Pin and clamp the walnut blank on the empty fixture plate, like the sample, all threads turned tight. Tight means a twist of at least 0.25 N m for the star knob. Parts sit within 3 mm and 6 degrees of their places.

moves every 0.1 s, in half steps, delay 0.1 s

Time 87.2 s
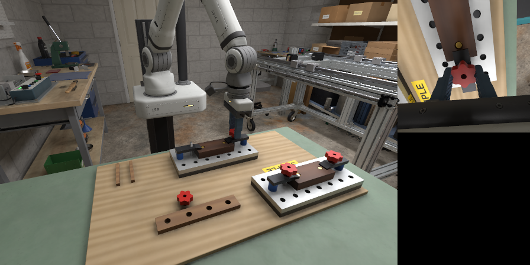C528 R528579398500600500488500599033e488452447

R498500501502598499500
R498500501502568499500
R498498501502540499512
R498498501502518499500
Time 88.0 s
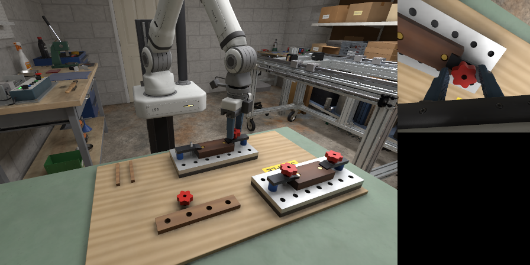C528 R528579398500600500560500580045e488452446

R500500500500492500500
R500500500500456500500
R502500499500414500500
R500500500500388500500
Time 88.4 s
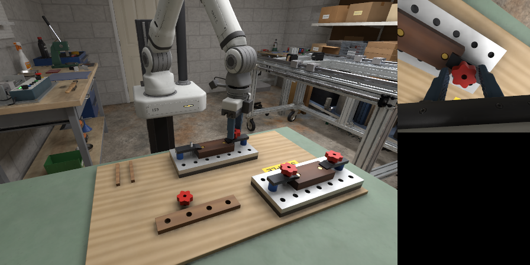C528 R528579398500600500550500587045e488452446

R500500500500380500500
R501500502500376500500
R501500502500374500500
R500500500500374500500
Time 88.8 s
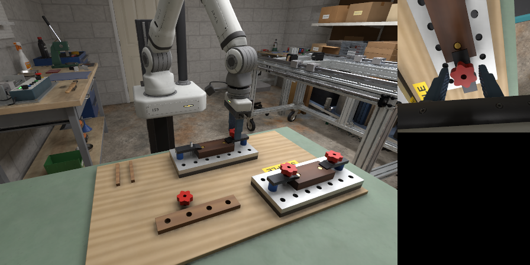C528 R528579398500600500470500596045e488452446

R500498500500376500500
R500498500502376499500
R500500500502376499500
R500500500500376500500
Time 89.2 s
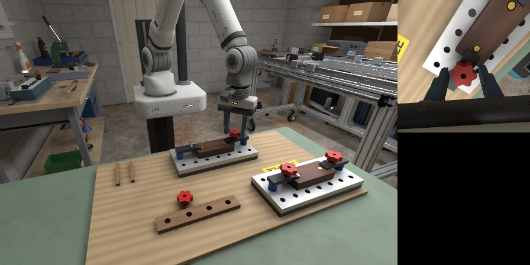C528 R528579398500600500407500538045e488452446

R500500500500376500500
R500498500500374500500
R500500500500374500500
R500500500500376500500
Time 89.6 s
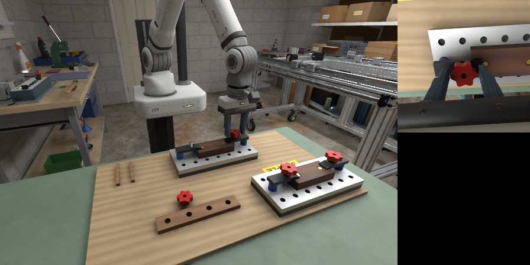C528 R528579398500600500407500462045e488452446

R498500501500376500500
R500500500502376499500
R500498500502374499500
R500500500500374500500
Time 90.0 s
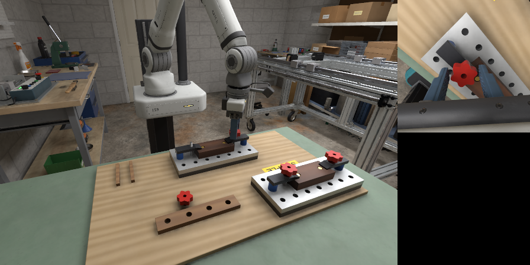C528 R528579398500600500481500402045e488452446

R500500500499376498500
R500500500500376500500
R500498500500378500500
R500498500500388500500
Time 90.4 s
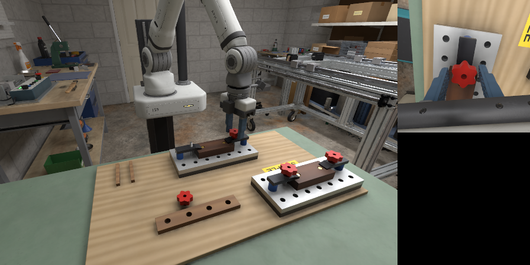C528 R528580398500600500564500423045e488452446

R498500501499404498500
R498500501500432500500
R500500500500460500460
R502500499500482500460
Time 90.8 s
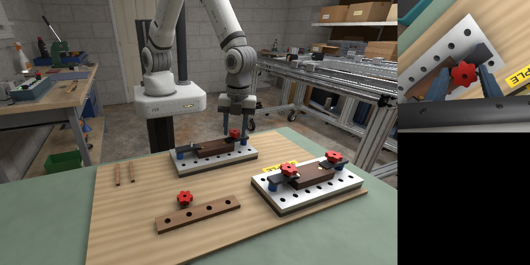C528 R528580398500600500597500476045e488452446

R500500500500494500460
R500498500500500500460
hold
R498498501500500500500
